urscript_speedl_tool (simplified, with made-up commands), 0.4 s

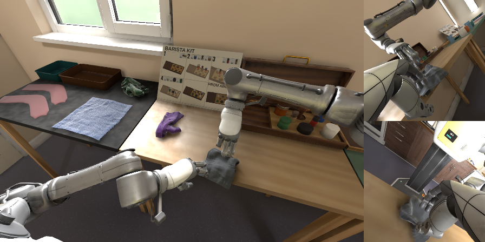R 168 474 382, 0 100 0, -37 0 -93, 32, tips 15 27 134, 26 75 135, 7 75 135, -11 43 71. L 52 533 293, 43 86 28, -72 52 -46, 45, tips 14 -20 134, 25 -82 135, 7 -82 136, -11 -43 71. Base. Head 17 41. Camera 547, 0 66 75, 100 0 0

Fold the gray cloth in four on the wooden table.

right: speedl(in_tool([0.042, 0.008, -0.024, -0.04, -0.03, 0.54]), a=5)
right: rq_move(166)
right: set_thumb([0.001, -0.003, 0.000])
right: set_index([0.000, 0.004, 0.000])
right: set_middle([0.000, 0.004, 0.000])
right: set_ring([0.000, 0.000, 0.000])
left: speedl(in_tool([0.000, 0.000, 0.000, 0.00, 0.00, 0.00]), a=5)
left: rq_move(143)
left: set_thumb([0.000, 0.000, 0.000])
left: set_index([0.000, 0.000, 0.000])
left: set_middle([0.000, 0.000, 0.000])
left: set_ring([0.000, 0.000, 0.000])
set_base([0.000, 0.000, 0.000])
set_head([0.00, 0.00])
